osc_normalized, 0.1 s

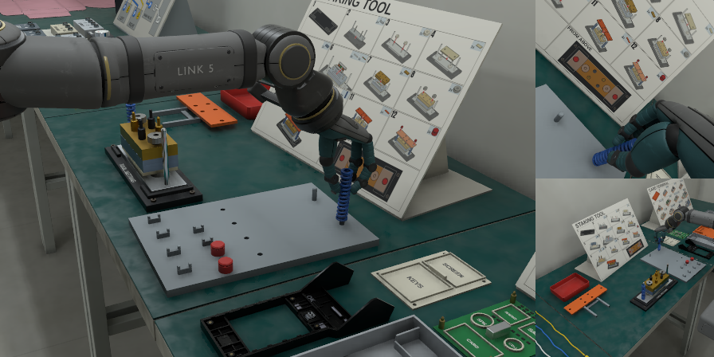R 617 -235 70, 0 0 -100, 100 -1 0, 8, tips 13 29 104, 18 48 105, 3 51 105. Base. Camera 176 -869 434, 42 81 -42, 89 -46 1

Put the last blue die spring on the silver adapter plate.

[-0.031, 0.034, 0.135, 0.000, 0.000, 0.000, 1.00, 0.000, 0.000, 0.000, 0.000, 0.000, 0.000, 0.000, 0.000, 0.000, 0.000, 0.000, 0.000]
